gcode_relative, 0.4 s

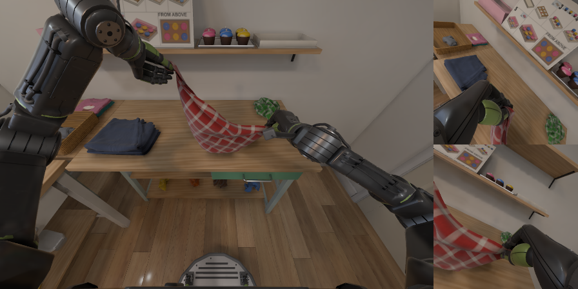R 513 -188 1085, 49 16 -86, 87 -10 48, 0, tips 14 47 124, 23 52 126, 3 48 126, -13 47 121, -28 49 109. L 570 142 1278, 56 -63 -53, -53 -77 35, 0, tips 15 -44 123, 22 -51 126, 5 -48 126, -12 -47 122, -28 -49 109. Base. Head 0 46. Camera 104 0 1428, 70 0 -72, 0 -100 0

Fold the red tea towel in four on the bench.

T1 G91 G1 X10.4 Y-9.4 Z19.9 A-5.4 B2.1 C3.1 S0.5
T2 G91 G1 X-6.5 Y17.2 Z-17.4 A-7.4 B10.5 C1.1 S0.0
